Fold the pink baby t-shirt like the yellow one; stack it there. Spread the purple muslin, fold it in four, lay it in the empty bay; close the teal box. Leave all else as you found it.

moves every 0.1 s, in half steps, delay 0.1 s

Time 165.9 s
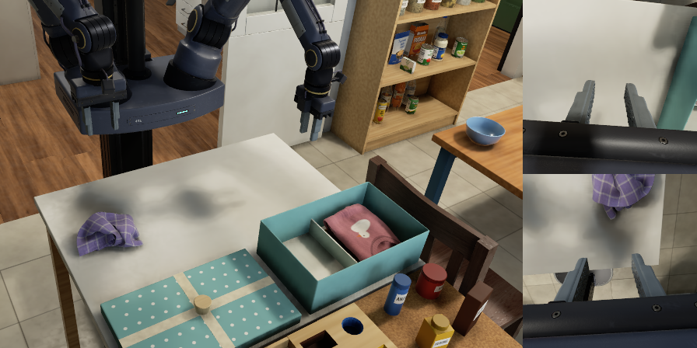C536 R423674515501600500418501443050e369580559 L551692562500600500555500417034e513587614

R492528435500482500500
R491534433500482500497
R490540437498480500497
R490544439498478500500
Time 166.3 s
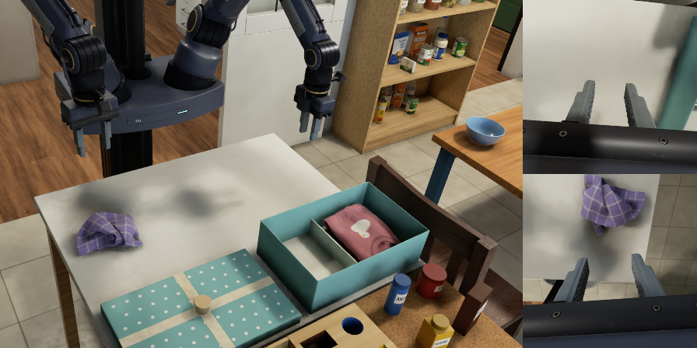C536 R422681501500600501426501432050e371587547 L551692562500600500555500417034e513587614

R490550441498478500500
R493556444500480500500
R494560450500480500500
R492562457498478500500
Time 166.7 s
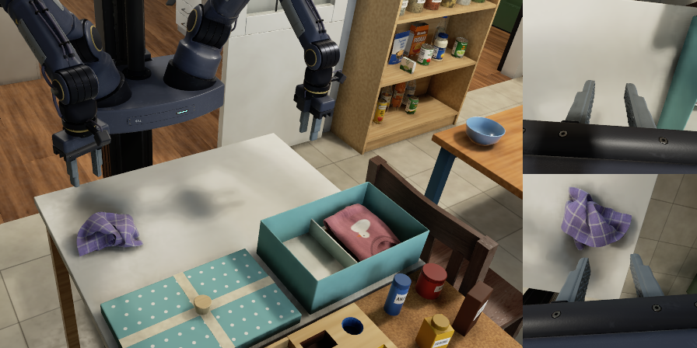C536 R420693488500600501438501421047e373596536 L551692562500600500555500417034e513587614

R496560466498478498500
R496560472500478498500
R495560476500480500500e501550462
R496556482498480500500
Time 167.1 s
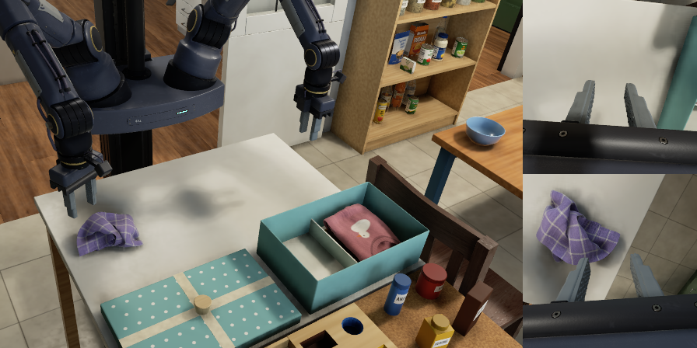C536 R419707480501600501452501412047e374606527 L550692562500600500555500417034e513587614

R498552486498480500500
R499546490500482500500
R499540496500482500500
R498534498498482500497
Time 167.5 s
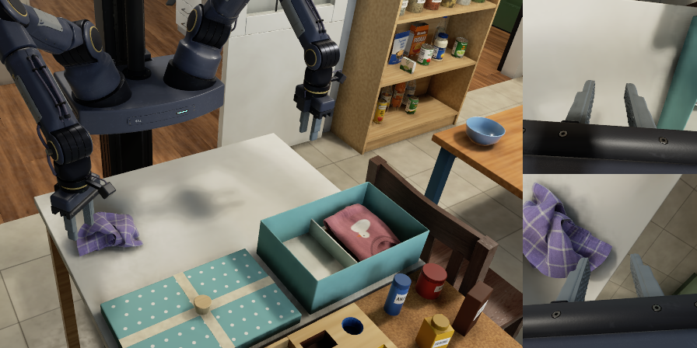C536 R418718477500600501466501406047e374614522 L550692562500600500555500417034e513587614

R500526500500484500500
R500520502500486500500
R500510502500492500500
hold
